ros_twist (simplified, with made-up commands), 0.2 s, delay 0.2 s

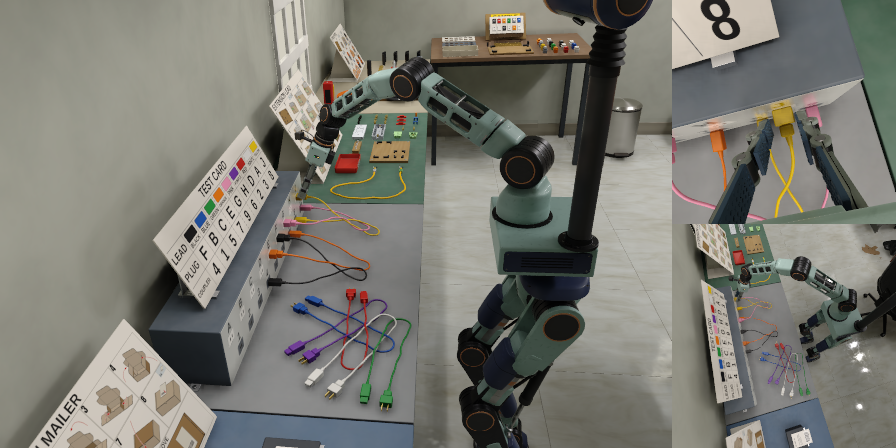R 679 -333 131, 41 0 -91, 0 -100 0, 33. Base. Camera 260 1380 968, 16 -86 -48, -99 -15 -7

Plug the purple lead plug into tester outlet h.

twist: {linear: {x: -0.089, y: 0.257, z: 0.052}, angular: {x: 0.00, y: 0.01, z: 0.20}}
gripper: {position: 0.033}
cmd_vel: {linear: {x: 0.000, y: 0.000}, angular: {z: 0.00}}
